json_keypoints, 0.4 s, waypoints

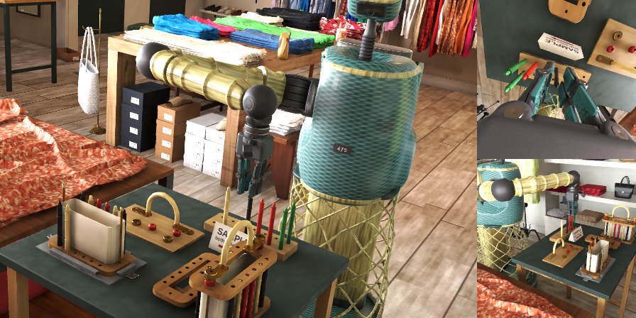R 679 -147 179, 1 0 -100, -20 -98 0, 20. Base. Camera 2037 277 801, -88 -30 -36, -36 93 10
{"arm": {"points": [678.3, -147.0, 299.4, 683.2, -127.5, 179.3, 675.0, -166.9, 179.4]}, "base": [0.0, 0.0, 0.000]}

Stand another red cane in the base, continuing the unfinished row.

{"arm": {"points": [654.9, -115.3, 296.3, 659.0, -95.1, 176.4, 650.8, -134.6, 176.3]}}
